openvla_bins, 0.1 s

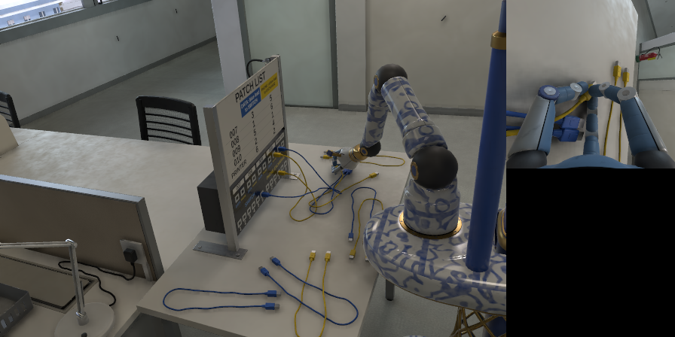R 335 -11 1891, -33 26 90, 54 -74 41, 6, tips 0 -13 144, 4 3 140, -12 10 145. Base. Camera 938, -12 -87 -47

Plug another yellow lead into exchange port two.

127 122 125 128 128 128 5 128 127 129 130 129 130 127 128 129 128 128 128
